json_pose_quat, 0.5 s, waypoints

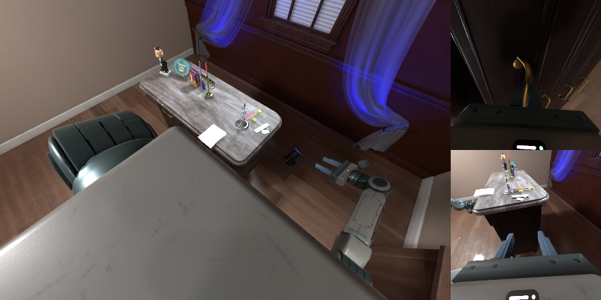R 662 -74 940, 15 89 -43, 99 -17 0, 50. L 407 518 711, 81 34 -48, -51 0 -86, 10. Camera 107 48 1614, 37 35 -86, 68 -73 0
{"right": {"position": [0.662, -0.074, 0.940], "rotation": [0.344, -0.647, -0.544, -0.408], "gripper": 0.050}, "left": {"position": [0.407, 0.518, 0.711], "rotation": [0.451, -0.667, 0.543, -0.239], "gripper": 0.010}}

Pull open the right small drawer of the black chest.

{"right": {"position": [0.661, -0.074, 0.942], "rotation": [0.344, -0.647, -0.544, -0.409]}, "left": {"position": [0.325, 0.519, 0.714], "rotation": [0.397, -0.686, 0.586, -0.170], "gripper": 0.000}}
